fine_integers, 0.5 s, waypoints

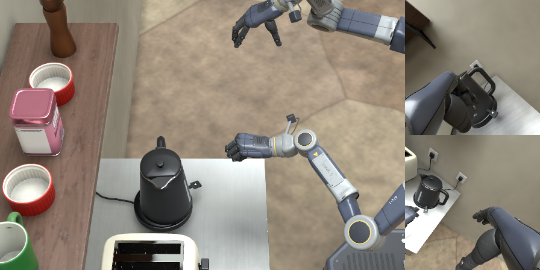R 568 -168 451, 0 0 -100, 100 0 0, 96, tips 15 -12 123, 21 106 124, 4 106 125, -13 107 122, -28 104 102. L 641 12 169, 60 -6 -80, -80 7 -60, 0, tips 21 -44 80, 17 -48 125, 6 -44 74, -10 -40 66, -22 -39 60. Camera 669 1231 1760, 3 -63 -78, -100 -2 -2
56791,-16837,45057,-22194,-22207,20,9600,1492,-1201,12307,2112,10562,12425,393,10631,12533,-1256,10666,12163,-2816,10434,10224,64080,1209,16865,-17759,19436,-6507,0,2089,-4378,8041,1717,-4782,12454,603,-4387,7445,-1020,-4003,6643,-2242,-3887,5957

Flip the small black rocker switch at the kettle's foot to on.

56797,-16839,45071,-22206,-22217,10,9600,1492,-1200,12307,2113,10562,12425,393,10631,12533,-1256,10666,12164,-2816,10434,10224,61378,850,18815,-17783,19439,-6456,0,2157,-4422,8038,1659,-4765,12451,599,-4370,7497,-1022,-4004,6634,-2227,-3863,5979
